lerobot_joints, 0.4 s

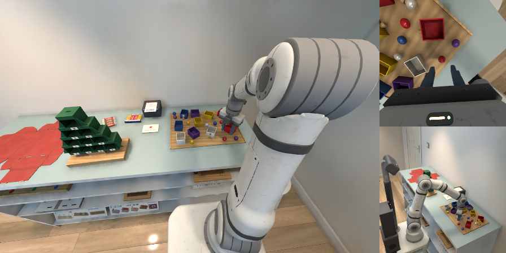R joints 15 9 118 0 53 33, 464 -105 93, 0 0 -100, -74 -67 0, 39. Torso joints 408. Base. Camera 5 142 584, 72 -7 -69, -9 -100 0
{"j1.pos": 14.7, "j2.pos": 9.0, "j3.pos": 117.8, "j4.pos": 0.1, "j5.pos": 53.5, "j6.pos": 33.0, "grip.pos": 36, "t1.pos": 408.2, "forward.pos": 0.0, "left.pos": 0.0, "turn_left.pos": 0.0}

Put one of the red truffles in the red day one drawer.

{"j1.pos": 14.9, "j2.pos": 15.4, "j3.pos": 121.1, "j4.pos": 0.2, "j5.pos": 43.7, "j6.pos": 33.0, "grip.pos": 36, "t1.pos": 408.2, "forward.pos": 0.0, "left.pos": 0.0, "turn_left.pos": 0.0}
